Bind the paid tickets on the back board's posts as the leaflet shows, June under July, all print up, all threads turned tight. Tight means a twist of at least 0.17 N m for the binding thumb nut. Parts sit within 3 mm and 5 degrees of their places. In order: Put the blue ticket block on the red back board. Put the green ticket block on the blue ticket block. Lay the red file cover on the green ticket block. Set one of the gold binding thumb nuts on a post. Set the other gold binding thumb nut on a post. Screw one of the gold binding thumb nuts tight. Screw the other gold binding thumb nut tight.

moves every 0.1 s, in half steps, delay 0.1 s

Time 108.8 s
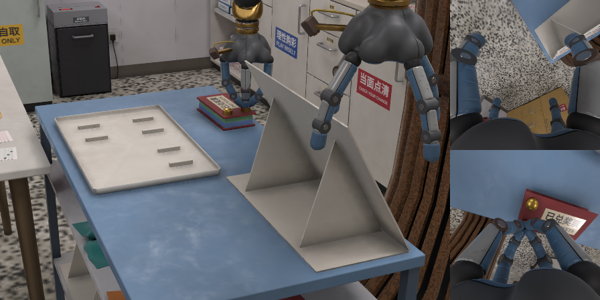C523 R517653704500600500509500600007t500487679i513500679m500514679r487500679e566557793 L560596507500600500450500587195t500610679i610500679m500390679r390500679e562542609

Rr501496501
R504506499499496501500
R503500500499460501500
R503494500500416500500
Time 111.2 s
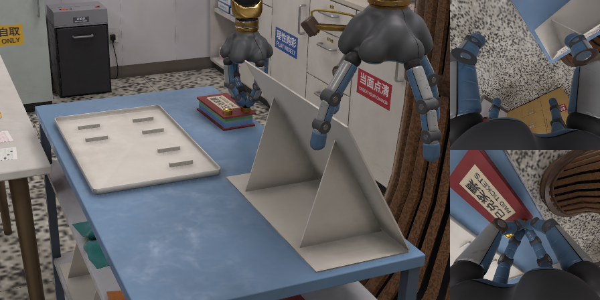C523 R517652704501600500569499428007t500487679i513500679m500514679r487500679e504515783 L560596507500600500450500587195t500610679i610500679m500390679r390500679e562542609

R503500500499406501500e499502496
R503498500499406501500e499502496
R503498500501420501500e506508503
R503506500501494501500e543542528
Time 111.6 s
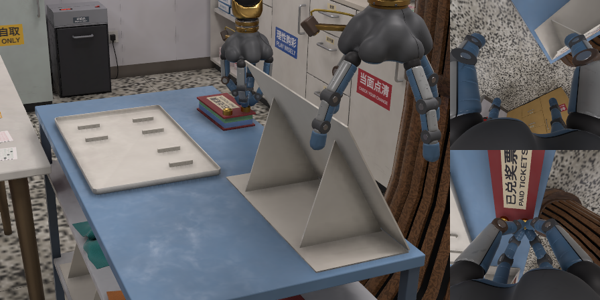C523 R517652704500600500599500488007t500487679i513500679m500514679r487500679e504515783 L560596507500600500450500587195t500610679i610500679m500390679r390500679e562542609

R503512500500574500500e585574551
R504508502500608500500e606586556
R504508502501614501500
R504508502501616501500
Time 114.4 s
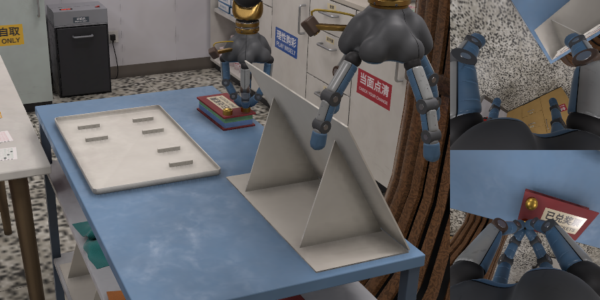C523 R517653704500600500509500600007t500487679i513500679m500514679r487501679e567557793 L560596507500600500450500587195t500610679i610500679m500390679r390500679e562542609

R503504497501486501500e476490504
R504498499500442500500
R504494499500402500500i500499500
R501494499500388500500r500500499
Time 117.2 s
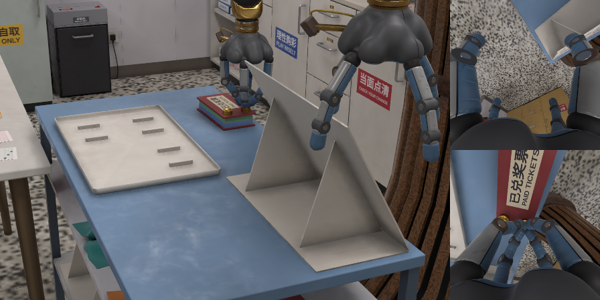C523 R517653704501600501597499475007t500487679i513499679m500513679r487500679e510520787 L560596506500600500450500587195t500610679i610500679m500390679r390500679e562542609

R504506502500612503500i500501500e614588552
R503506500501614501500
R503506500500614500500e617588524
R503508500501616501500r501499500
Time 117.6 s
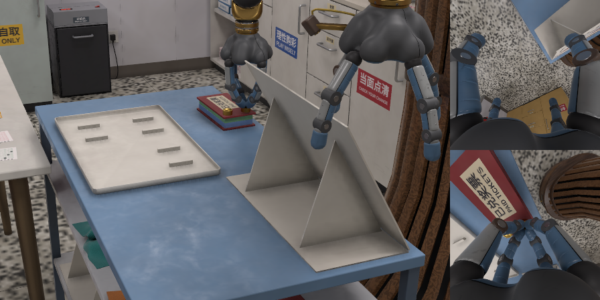C523 R517653704501600499545499411007t500487679i513499679m500513679r487501679e535538796 L561596507500600500450500587195t500610679i610500679m500390679r390500679e562542609

R503508500501616501500
R503506500501612501500e615578484
R503506500501604499500
R503506500501598499500e580554473
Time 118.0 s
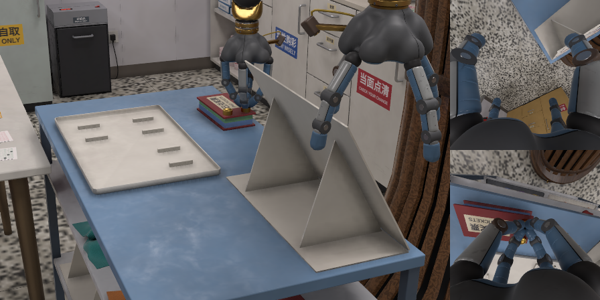C523 R517653704501600499464499407007t500487679i513500679m500513679r487501679e560554795 L560596507500600500450500587195t500610679i610500679m500390679r390500679e562542609

R504506502501596501500e541528482
R504506502501596501500r501498500e509508492
R503506500501594499500e497502494
R503506500501594499500e496502496
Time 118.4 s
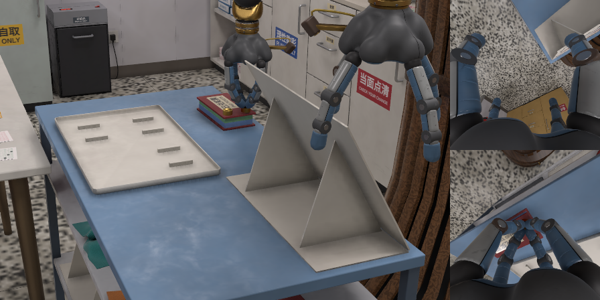C523 R517653704500600499411500454006t500487679i513500679m500513679r487500679e566557793 L560596507500600500450500587195t500610679i610500679m500390679r390500679e562542609

R506506500500596500500e496502498
R506506500500596500500e496502498
R506506500500596500500e497502497
R504506499500596500500e497502497
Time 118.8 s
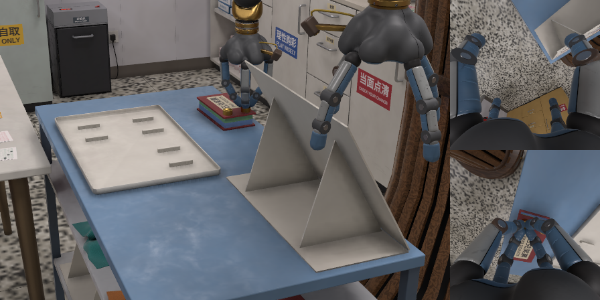C523 R517653704500600500403500525006t500487679i513500679m500513679r487501679e566557793 L560596507500600500450500587195t500610679i610500679m500390679r390500679e562542609

R504506499500596500500e496502496
R504506499500594500500i500501500r501498500e496502496
R504506499500594500500e497502497
R504506499500596500500e497502497
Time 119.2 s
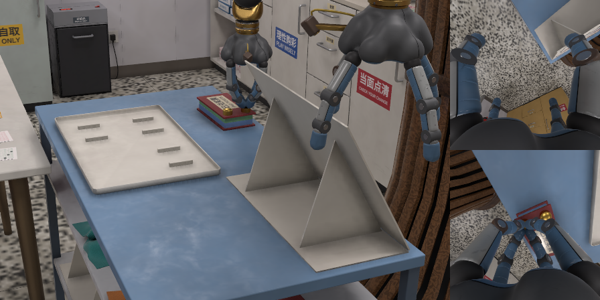C523 R517653704500600500444500583006t500487679i513500679m500513679r487500679e566557793 L560596507500600500450500587195t500610679i610500679m500390679r390500679e562542609

R504506499500596500500r501497500e497502497
R504506499500594500500i499502500e497502497
R504506499500570500500e497502497
R503506500499532501500r500497500
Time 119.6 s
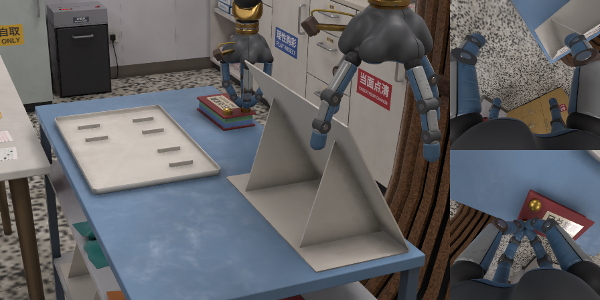C523 R517653704500600500505500600007t500487679i513500679m500513679r488500679e566557793 L560596507500600500450500587195t500610679i610500679m500390679r390500679e562542609

hold
hold
R504500499501450501500i499501499
R504494499501402501500t500498500i502501499m500503500r497497500
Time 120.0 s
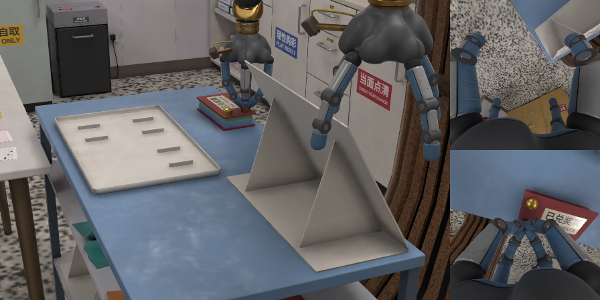C523 R517653704499600500494500600007t500487679i513501679m500513679r487499679e562555794 L561596507500600500450500587195t500610679i610500679m500390679r390500679e562542609

R501492499500384500500t500492500i509500499m500508500r492500500e372422520
R500494500499384499500t500491500i511500500m500510500r490501500e368416507
R503496500499384499500t500493500i508499501
R506498500499384499500m500504500e373414478
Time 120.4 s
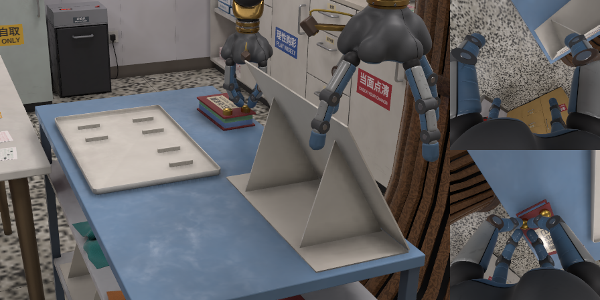C523 R517653704499600500419500558024t500478679i522501678m500522679r478499679e535538797 L560596507500600500450500587195t500610679i610500679m500390679r390500679e562542609

R503498500500384500500
R501498499500386500500
R501498499500394497500e392420440
R501498501500402497500e415434443
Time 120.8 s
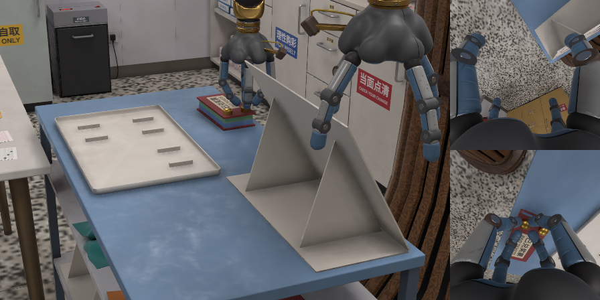C523 R517653704500600500403500476027t500477679i523500679m500523679r477499679e510520787 L560596507500600500450500587195t500610679i610500679m500390679r390500679e562542609

R501496501499408499500e457464467
R503498500500408500500e485488487
R506498500500408500500e493498493
R504498499500408500500e497502494
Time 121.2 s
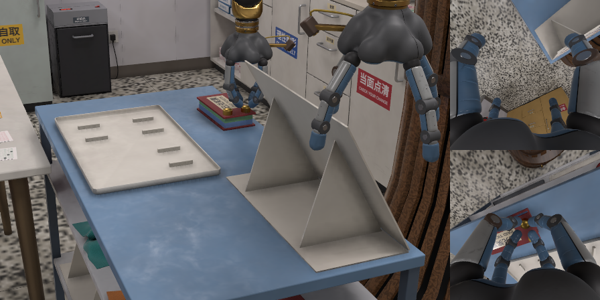C523 R517653704500600500442500418027t500477679i523500679m500523679r477500679e504515783 L560596507500600500450500587195t500610679i610500679m500390679r390500679e562542609

R501498499500408500500e497502494
R501500499500408500500e496500493
R501500499500408500500e497502494
R503498500500408500500e499502496
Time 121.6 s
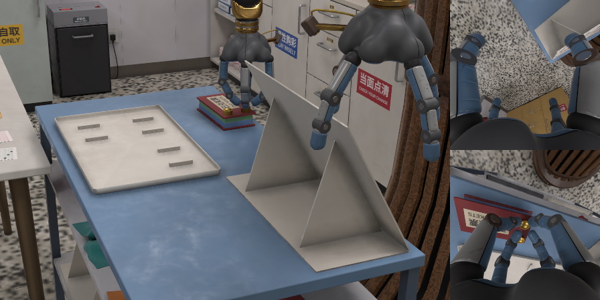C523 R517653704501600500509500400027t500477679i523500679m500523679r477500679e504515783 L560596507500600500450500587195t500610679i610500679m500390679r390500679e562542609

R504498499500408500500e497502494
R504498499501408501500e497502494
R503498500501408501500e499504496
R503498500500408500500e497500497
